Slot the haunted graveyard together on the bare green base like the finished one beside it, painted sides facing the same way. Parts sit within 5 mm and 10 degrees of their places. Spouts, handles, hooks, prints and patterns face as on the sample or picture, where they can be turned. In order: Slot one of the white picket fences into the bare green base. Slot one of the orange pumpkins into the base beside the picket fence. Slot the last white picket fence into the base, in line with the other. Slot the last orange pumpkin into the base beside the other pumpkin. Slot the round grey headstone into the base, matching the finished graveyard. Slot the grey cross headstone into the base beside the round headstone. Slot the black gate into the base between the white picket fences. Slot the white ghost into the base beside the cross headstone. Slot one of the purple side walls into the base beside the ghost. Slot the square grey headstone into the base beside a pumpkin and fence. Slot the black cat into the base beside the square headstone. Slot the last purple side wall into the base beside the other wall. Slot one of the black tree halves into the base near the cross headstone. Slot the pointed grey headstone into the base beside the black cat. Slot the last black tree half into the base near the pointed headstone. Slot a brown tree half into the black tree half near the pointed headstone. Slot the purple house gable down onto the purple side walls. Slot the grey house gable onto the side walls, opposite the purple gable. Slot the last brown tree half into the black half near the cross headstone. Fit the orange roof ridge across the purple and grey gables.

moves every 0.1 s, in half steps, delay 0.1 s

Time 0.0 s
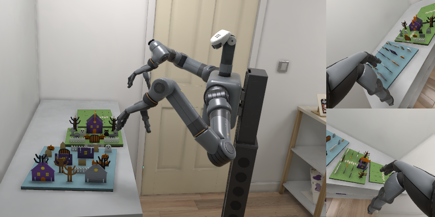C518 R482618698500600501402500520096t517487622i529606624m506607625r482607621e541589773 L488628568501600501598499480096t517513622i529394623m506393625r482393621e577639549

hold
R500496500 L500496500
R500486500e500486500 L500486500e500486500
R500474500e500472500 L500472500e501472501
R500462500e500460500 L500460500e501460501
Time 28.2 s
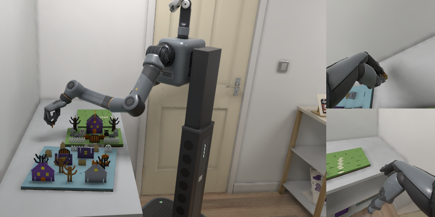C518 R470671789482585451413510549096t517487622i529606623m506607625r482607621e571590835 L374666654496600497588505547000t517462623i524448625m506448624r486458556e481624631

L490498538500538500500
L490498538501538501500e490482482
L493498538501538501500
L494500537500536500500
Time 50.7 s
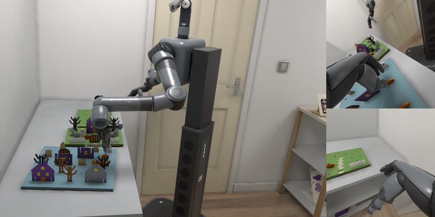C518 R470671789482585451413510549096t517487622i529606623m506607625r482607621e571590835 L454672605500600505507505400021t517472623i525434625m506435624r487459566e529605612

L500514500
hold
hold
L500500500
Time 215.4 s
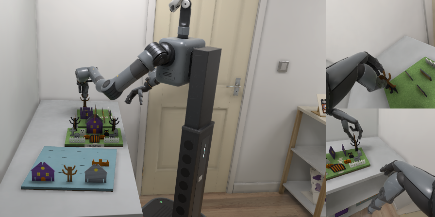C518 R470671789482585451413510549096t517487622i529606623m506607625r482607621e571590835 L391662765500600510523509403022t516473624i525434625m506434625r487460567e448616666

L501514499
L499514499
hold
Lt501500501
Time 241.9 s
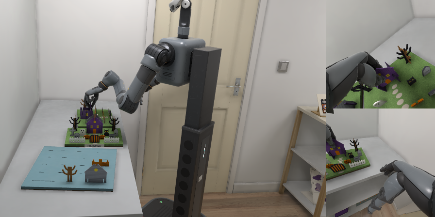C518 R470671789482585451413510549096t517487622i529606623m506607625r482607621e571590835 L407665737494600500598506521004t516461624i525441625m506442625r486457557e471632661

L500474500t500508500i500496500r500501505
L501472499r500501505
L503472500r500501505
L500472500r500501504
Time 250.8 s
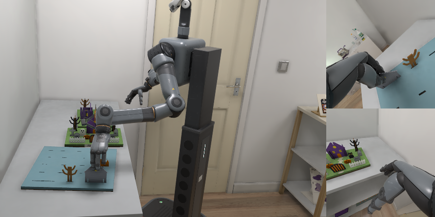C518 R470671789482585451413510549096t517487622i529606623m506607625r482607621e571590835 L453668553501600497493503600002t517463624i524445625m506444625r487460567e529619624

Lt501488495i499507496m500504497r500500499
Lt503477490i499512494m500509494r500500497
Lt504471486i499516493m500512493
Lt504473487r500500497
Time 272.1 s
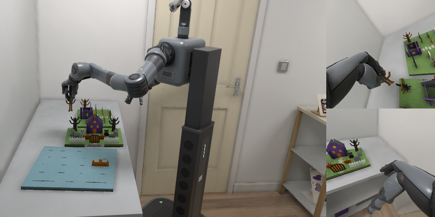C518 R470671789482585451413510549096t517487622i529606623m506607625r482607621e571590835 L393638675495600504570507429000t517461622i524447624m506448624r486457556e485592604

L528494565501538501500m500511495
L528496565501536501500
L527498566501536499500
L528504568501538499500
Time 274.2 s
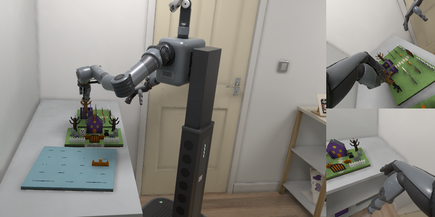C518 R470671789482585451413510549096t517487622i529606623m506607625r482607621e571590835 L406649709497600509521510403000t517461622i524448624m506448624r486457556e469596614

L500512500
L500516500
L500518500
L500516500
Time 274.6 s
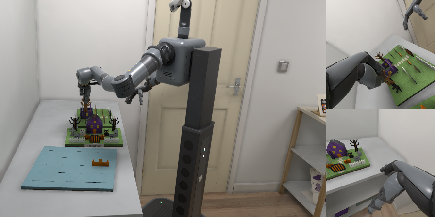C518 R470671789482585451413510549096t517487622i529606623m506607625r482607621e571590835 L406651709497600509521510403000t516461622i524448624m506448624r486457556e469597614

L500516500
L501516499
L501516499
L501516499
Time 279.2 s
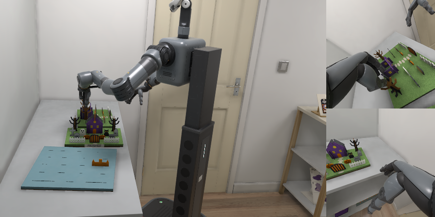C518 R470671789482585451413510549096t517487622i529606623m506607625r482607621e571590835 L405656713497600509525509404019t517471624i525435624m506435624r487460566e467601617

L500516500t500502500
L501516499
L501516499
L500516500t501502500
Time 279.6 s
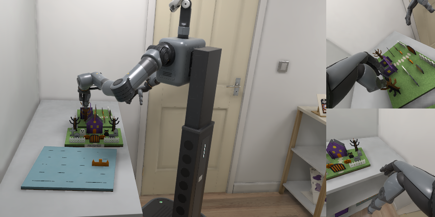C518 R470671789482585451413510549096t517487622i529606623m506607625r482607621e571590835 L405658713497600509525509404020t516471623i525435624m506435624r487460566e468602618

L500516500
L499516499
L499514499t500502501
L500514500
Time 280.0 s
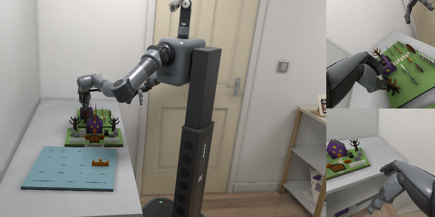C518 R470671789482585451413510549096t517487622i529606623m506607625r482607621e571590835 L405661713497600509525509404020t517472623i525435624m506435624r487460566e468603618

hold
L501512499
L499500499
hold
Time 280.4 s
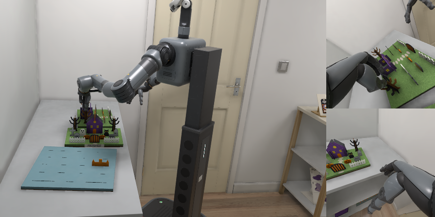C518 R470671789482585451413510549096t517487622i529606623m506607625r482607621e571590835 L405662713497600509525509404020t517472623i525435624m506435624r487460566e468604619

hold
Lt500500501
Lt500499500
L501502501
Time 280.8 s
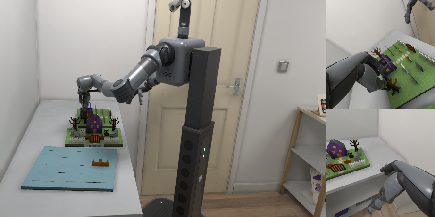C518 R470671789482585451413510549096t517487622i529606623m506607625r482607621e571590835 L405662712497600509525509404021t517473624i525435624m506435624r487460566e468603618

L500496500
L500484500
L499464493
L496446479
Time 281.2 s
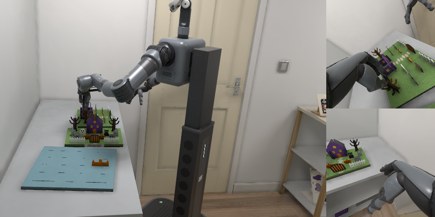C518 R470671789482585451413510549096t517487622i529606623m506607625r482607621e571590835 L405660712497600509525509404021t517472624i525435624m506435624r487460566e468603618

L490446451
L480462418500502500500
L473482400
L472494393
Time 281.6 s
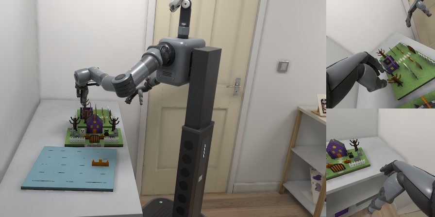C518 R470671789482585451413510549096t517487622i529606623m506607625r482607621e571590835 L402650702497600509525510404021t517472624i525435624m506435624r487460566e470594612

L472502393499502499500
L473508394
L473510394499502499500
L473510394499502499500
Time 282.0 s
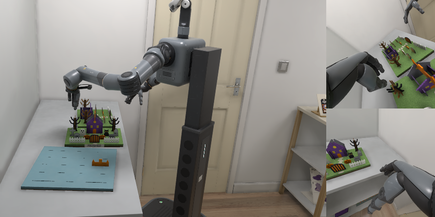C518 R470671789482585451413510549096t517487622i529606623m506607625r482607621e571590835 L396650678497600509524510403021t517472624i525435624m506435624r487460566e477591607

L477510393499504499500
L484512391
L496512391497502500500
L508512393497504500500
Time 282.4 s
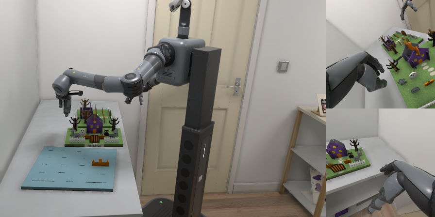C518 R470671789482585451413510549096t517487622i529606623m506607625r482607621e571590835 L392652655498600509522510403021t517472624i525435624m506435624r487460566e480592606

L524512397e520492489
L538514400499504499500
L552514405496504499500
L565514412496504499500
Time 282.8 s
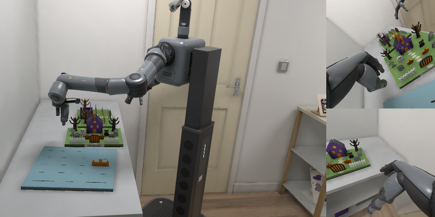C518 R470671789482585451413510549096t517487622i529606623m506607625r482607621e571590835 L397655632498600508519509402021t517472624i525435624m506435624r487460566e485592604

L576512421499504499500e557490483
L582512429499506499500e562488486
L588512435499506499500e562490489
L589512436499506499500e562490491
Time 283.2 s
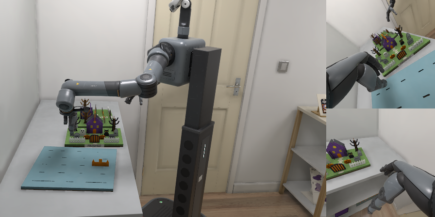C518 R470671789482585451413511549096t517487622i529606623m506607625r482607621e571590835 L413658614498600507516507402021t517472624i525435624m506435624r487460566e498590601

L589514436499506499500e559490494
L588514438497506497500e558490499
L588518438497506497500
L586526436499506499500e548516511
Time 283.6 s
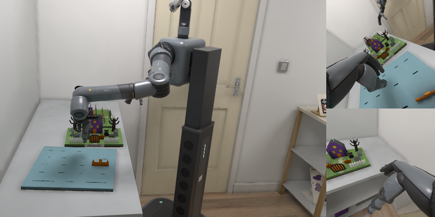C518 R470671789482585451413510549096t517487622i529606623m506607625r482607621e571590835 L433660601499600506512506401021t517472624i525435624m506435624r487460566e511588600

L578536445499504499500e540524514
L562546458499504499500
L540548472
L517538486
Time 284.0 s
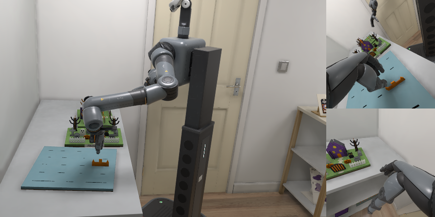C518 R470671789482585451413510549096t517487622i529606623m506607625r482607621e571590835 L450668589499600505508505400021t517472624i525435624m506435624r487460566e519592602

L503524497
L500510500
hold
hold
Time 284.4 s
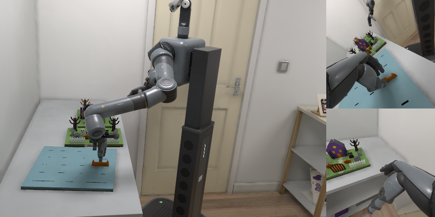C518 R470671789483585451413510549096t517487622i529606623m506607625r482607621e571590835 L452674587500600505508505400021t517472624i525435624m506435624r487460566e518594603

L499512501t500494500i500504501m500504501
L497528500499498501500
L497534500t500494500i500505500m500505500
L499532499t500495500i499507500m500506500
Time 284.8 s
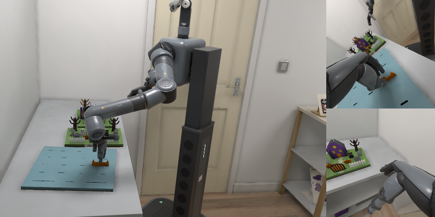C518 R470671789482585451413510549096t517487622i529606623m506607625r482607621e571590835 L452676587499600505508505400014t517468624i525437625m506437625r487460566e517595604

L499524501t500495500i499507500m500506500
L500516500t500495500i499507500m500506500
L500506500t500494499i499506499m500506499
L500502500t500495498m500503498
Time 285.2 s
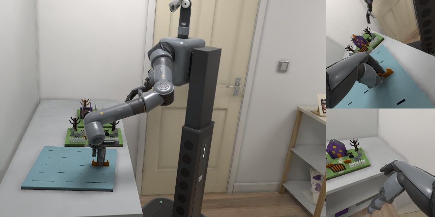C518 R470671789482585451413510549096t517487622i529606623m506607625r482607621e571590835 L452682587499600504509504400003t517463624i524444625m506444625r487460566e515598605

Lt502484494i499509496m500506496r500500498
Lt504474488i499514493m500511493r500500497
Lt504472486i499516492m500512493
Lt504472487i499516493m500512494r500500497
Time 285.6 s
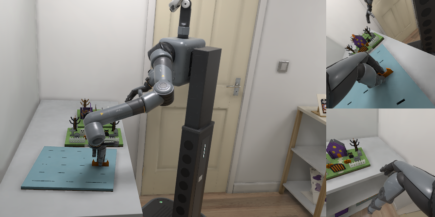C518 R470671789482585451413510549096t517487622i529606623m506607625r482607621e571590835 L451682587499600504509504400000t517461623i524446625m506446624r487460565e515598605

Lt504473487r500500497
hold
L500498500r500500497
L500488500
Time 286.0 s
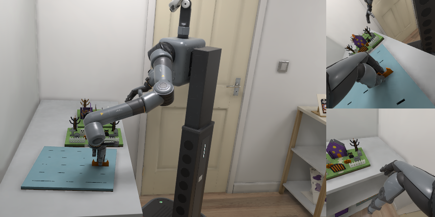C518 R470671789482585451413510549096t517487622i529606623m506607625r482607621e571590835 L451682587499600504509504400000t516460623i524446625m506446624r487460561e515598605

L499474501
L489454511r500499498
L475442523
L453442541500498500500e497478489
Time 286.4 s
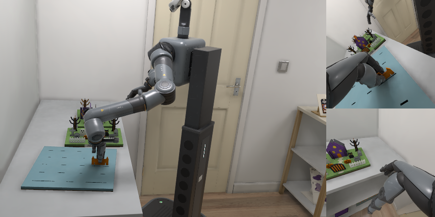C518 R470671789482585451413510549096t517487622i529606623m506607625r482607621e571590835 L450677588499600504509504400000t516460623i524446625m506446624r487459559e517596604

L436450558501496499500r500499499e483484492
L425460567501496499500e470496496
L419468569501496501500e463502497
L419476569501496501500
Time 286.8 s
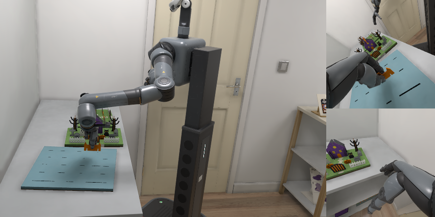C518 R470671789482585451413510549096t517487622i529606623m506607625r482607621e571589835 L438666599500600504511504401000t516460623i524446625m506446624r487458557e514593602

L421478571503496500500
L421478571503496500500
L421480571501496501500
L419482572501496501500e439502507
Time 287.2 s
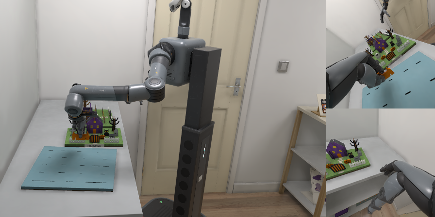C518 R470671789482585451413510549096t517487622i529606623m506607625r482607621e571590835 L420661614500600506514506401000t516460623i524446625m506446624r487458557e503595602

L422482575501496501500
L429480579
L436480584501496501500
L445480589
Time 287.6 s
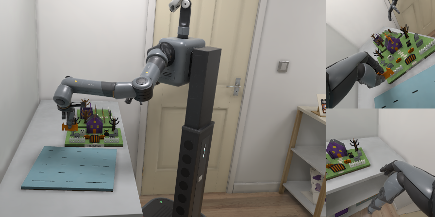C518 R470671789482585451413510549096t517487622i529606623m506607625r482607621e571590835 L405657629500600506516506401000t516460623i524446625m506446624r487458557e490596605

L452480593
L461480599501498501500
L470480603501496501500e463498514
L483482605
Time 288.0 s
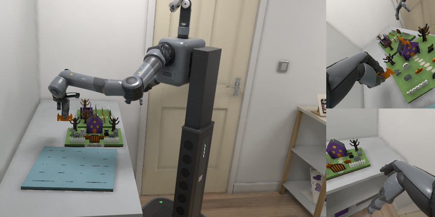C518 R470671789482585451414510549096t517487622i529606623m506607625r482607621e571590835 L392653651500600507518507402000t516460623i524446625m506446624r487458557e479597609

L493482606501498501500
L503482607501498501500
L510482606501498501500
L517484605501498501500
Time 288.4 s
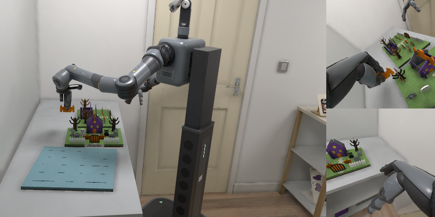C518 R470671789482585451413510549096t517487622i529606623m506607625r482607621e571590835 L389649674499600507520507402000t516460623i524446625m506446624r487458557e472597612

L523486605
L524486606503498500500
L523486605
L523486605500498500500
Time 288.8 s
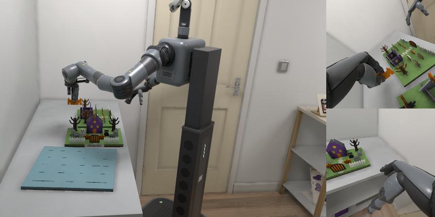C518 R470671789482585451413510549096t517487622i529606623m506607625r482607621e571590835 L393646698499600507521507402000t516460623i524446625m506446624r487458557e466599616

L523490605
L524498606501498501500
L523508602
L520524585
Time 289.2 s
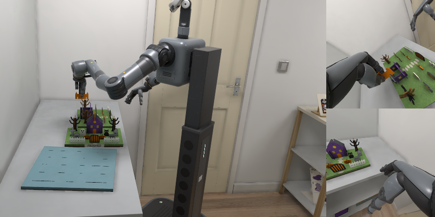C518 R470671789482585451413510549096t517487622i529606623m506607625r482607621e571590835 L398644721499600507522507403000t516460623i524446625m506446624r487458557e459603625

L514540562t505473487i499517492r500499499
L509540534
L503530511
L500516500
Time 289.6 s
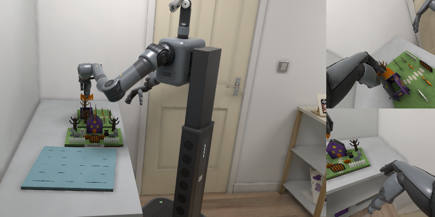C518 R470671789482585451414511549096t517487622i529606623m506607625r482607621e571590835 L401651735499600507522507403000t517460623i524447625m506447624r486457556e455609634

hold
hold
hold
L500500500
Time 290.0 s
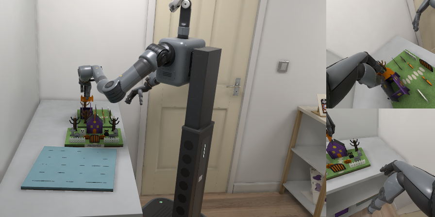C518 R470671789482585451413510549096t517487622i529606623m506607625r482607621e571590835 L401653735499600507522507403000t517460623i524447625m506447624r486457556e456610635

L500504500500498500500
L497508500500496500500
L497510500
L500508500
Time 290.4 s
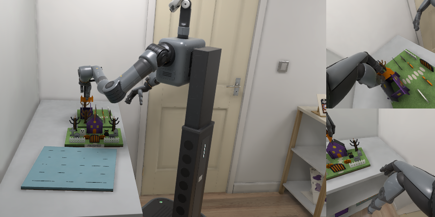C518 R470671789482585451413510549096t517487622i529606623m506607625r482607621e571590835 L401653735499600507523507403000t517460623i524447625m506447624r486457556e456610635

L500508500
L500510500
L500512500
L501512499
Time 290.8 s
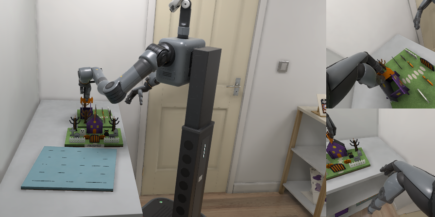C518 R470671789482585451413510549096t517487622i529606623m506607625r482607621e571590835 L401656735499600507524507403000t517460623i524447625m506447624r486457556e457611635

L501514499
L500516500
L500512500
L500510500
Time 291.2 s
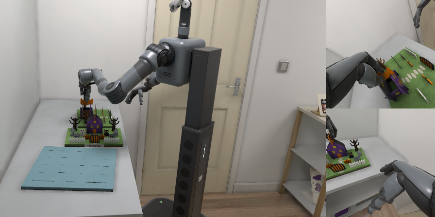C518 R470671789482585451413510549096t517487622i529606623m506607625r482607621e571590835 L401658735498600507524508403000t517460623i524447625m506447624r486457556e457612636

hold
hold
hold
L500506500t505477490i499515494m500510495
Lt502490497i499506498m500504498
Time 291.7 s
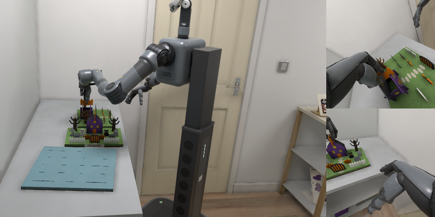C518 R470671789482585451413510549096t517487622i529606623m506607625r482607621e571590835 L401659735498600507524508403000t517460623i524446625m506446624r486457556e457612636

Lt500501500i500499500m500499500
hold
L500504500t500501500i500498500m500498500
L500498500t500501500i500498500m500498500
L500488500t500504500i500495500m500495500r500500501
L500480500t500511500i501490500m500491500r500501505
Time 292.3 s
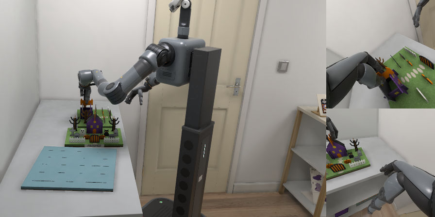C518 R470671789482585451413511549096t517487622i529606623m506607625r482607621e571590835 L401659735499600507524507403002t517463623i524444625m506444624r486457556e457612636

L501474499t500509500
L500470500t500505500r500501505
L500470500m500498500r500501505
L499470501r500501505
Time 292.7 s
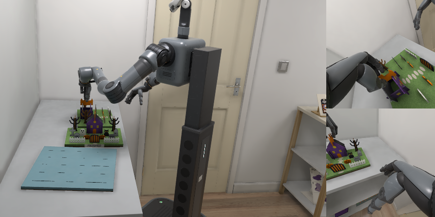C518 R470671789482585451413510549096t517487622i529606623m506607625r482607621e571590835 L401654735499600507524507403020t516472623i525435625m506436624r487458561e456610635

L499476507r500501504
L497482514
L494492520
L494500520
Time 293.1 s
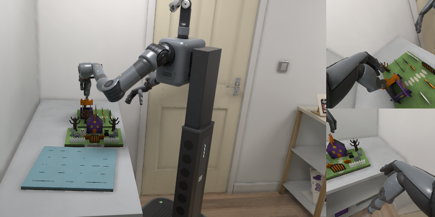C518 R470671789482585451413510549096t517487622i529606623m506607625r482607621e571590835 L400649737498600507524507403021t516472623i525434625m506435624r487459566e454609636

L497502511
hold
hold
L500500500
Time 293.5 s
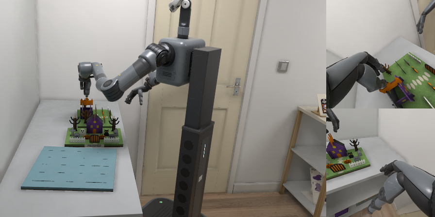C518 R470671789482585451413511549096t517487622i529606623m506607625r482607621e571590835 L400649739499600507524507403021t516472623i525434625m506435624r487460566e453610638

L499502501
L499506501
L497510500
L499510499
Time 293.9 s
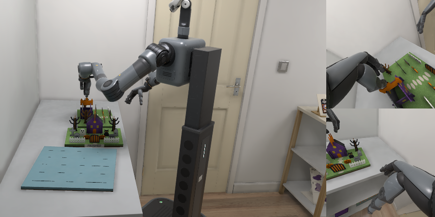C518 R470671789482585451413510549096t517487622i529606623m506607625r482607621e571590835 L399649739499600507524507403021t516472623i525434625m506435624r487460566e453610638

L500510500
L501512499
L501516499t500501500
L500520500
